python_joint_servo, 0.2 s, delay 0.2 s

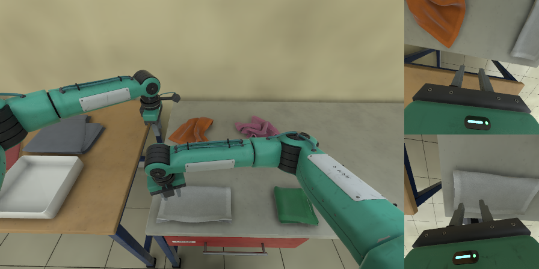R joints 67 3 -92 99 67 -93 81, 423 106 881, 1 -5 -100, 26 -96 5, 36. L joints 85 34 -94 84 87 -83 -39, 664 180 967, 0 -1 -100, -100 1 0, 34. Torso joints 691. Base. Head 0 46. Camera 137 1 1483, 69 0 -72, 0 -100 0
right.servo_j([1.176, 0.060, -1.608, 1.735, 1.167, -1.628, 1.415])
right.gripper.move(0.036)
left.servo_j([1.492, 0.586, -1.637, 1.472, 1.521, -1.450, -0.688])
left.gripper.move(0.034)
torso.move(0.691)
base.move(0.000, 0.000, 0.000)
head.move(-0.002, 0.799)

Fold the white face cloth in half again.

right.servo_j([1.127, -0.045, -1.626, 1.576, 1.126, -1.624, 1.610])
left.servo_j([1.488, 0.469, -1.621, 1.227, 1.532, -1.456, -0.817])
torso.move(0.692)
